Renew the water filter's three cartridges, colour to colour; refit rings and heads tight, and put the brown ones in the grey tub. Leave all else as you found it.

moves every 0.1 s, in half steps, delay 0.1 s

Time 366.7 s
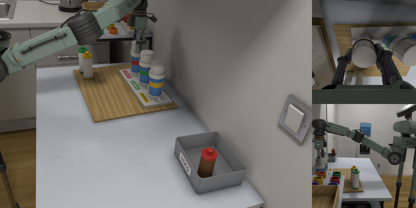C532 R490625568500600500507500400056e446582491

R500502500500610500500e502500499
R500502500500606500500
R500502500500608500500
R500502500500608500500e503506501
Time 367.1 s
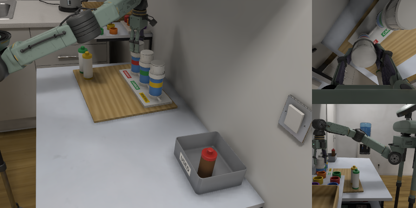C532 R490625568500600500441500419056e446580491

R500502500500608500500
R500502500500610500500
R500502500500608500500
R500502500500602500500
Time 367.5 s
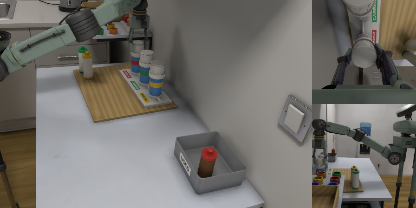C532 R490625568500600500400500497056e445579491

R500500500500562500500e497496499
R500500500500522500500
hold
hold
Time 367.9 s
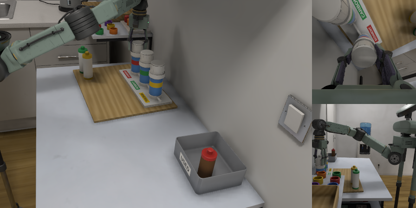C532 R490625568500600500401500516056e445579491

R500500500500500500512
hold
hold
hold
R500500500500492500500
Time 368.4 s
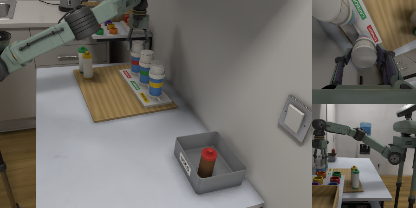C532 R490625568500600500401500516068e445579491

R500500500500454500500
R500500500500414500500
R500502500500396500500
R500500500500394500500
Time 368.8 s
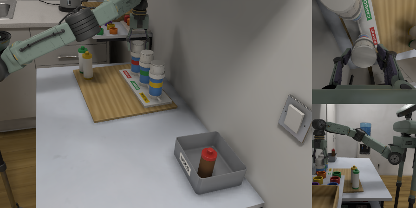C532 R490625568500600500404500472068e446581491

R500500500500394500500
R500500500500394500500
R500500500500392500500
R500500500500394500500
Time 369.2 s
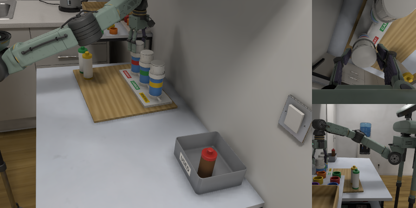C532 R490625568500600500453500412068e448585491

R500500500500392500500
R500502500500390500500
R500500500500392500500
R500500500500394500500
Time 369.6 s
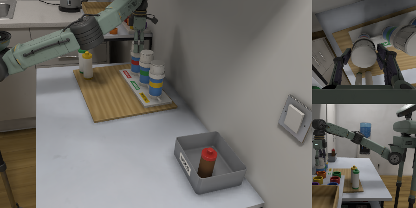C532 R490625568500600500533500405068e449588491

R500500500500392500500
R500500500500392500500
R500500500500392500500
R500502500500394500500
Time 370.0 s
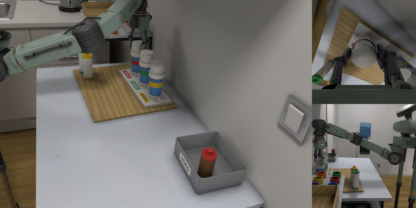C532 R490625568500600500595500468068e450590491

R500500500500392500500
R500500500500394500500
R500500500500392500500
R500500500500392500500
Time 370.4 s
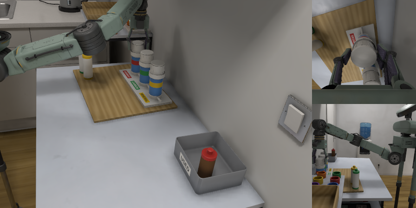C532 R490625568500600500589500546068e451593492

R500500500500392500500e500500500
R500500500500402500500e497490499
R500500500500436500500
hold
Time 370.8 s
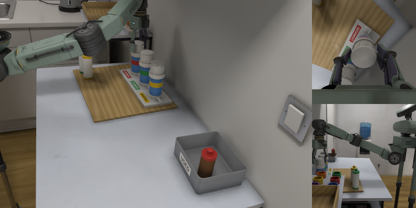C532 R490625568500600500543500590068e450592492

hold
hold
R500500500500500500480
hold
hold
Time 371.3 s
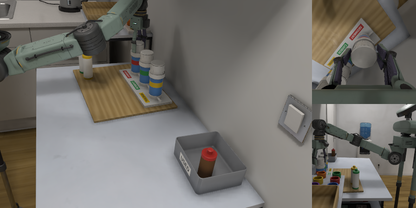C532 R490625568500600500538500592067e450592492

hold
hold
hold
R500500500500508500500
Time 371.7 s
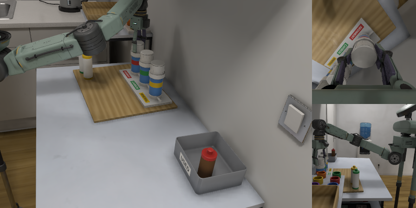C532 R490625568500600500539500592056e450592492

R500500500500544500500
R500500500500584500500
R500500500500604500500
R500500500500606500500
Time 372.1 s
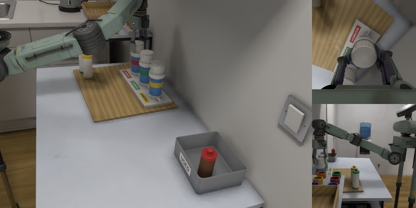C532 R490625568500600500573500568056e450591491

R500500500500608500500
R500500500500608500500
R500500500500608500500
R500500500500606500500
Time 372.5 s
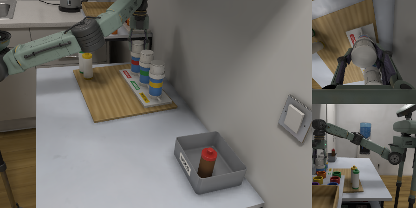C532 R490625568500600500599500484056e449588491

R500500500500606500500
R500500500500608500500
R500500500500610500500
R500500500500610500500
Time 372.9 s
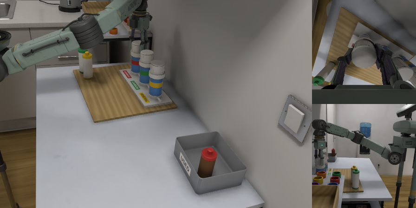C532 R490625568500600500565500424056e448585490

R500500500500606500500
R500500500500606500500
R500500500500606500500
R500500500500606500500e501502502
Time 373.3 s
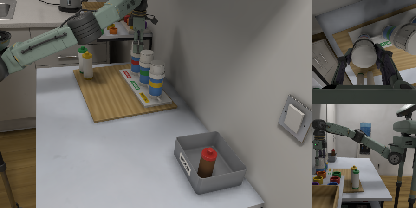C532 R490625568500600500489500401056e446581491

R500500500500606500500
R500500500500608500500
R500500500500606500500e502504499
R500500500500606500500
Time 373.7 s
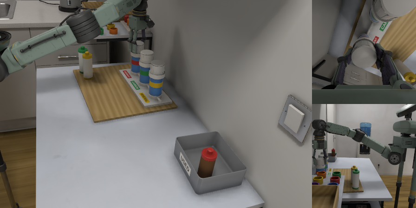C532 R490625568500600500421500439056e446582491

R500500500500608500500
R500500500500600500500
R500500500500566500500
R499500503502530499500
